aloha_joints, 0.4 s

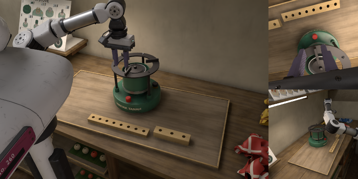R joints -33 110 65 104 64 107 110, 628 -175 296, 1 0 -100, 17 99 0, 34. Torso joints 561. Base. Camera -163 -446 779, 77 22 -60, 23 -97 -5
[-0.576, 1.926, 1.143, 1.823, 1.109, 1.866, 1.916, 0.31, 0.561, 0.000, 0.000, 0.000]

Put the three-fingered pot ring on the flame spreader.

[-0.641, 1.964, 1.055, 1.946, 0.995, 1.860, 1.813, 0.31, 0.560, 0.000, 0.000, 0.000]
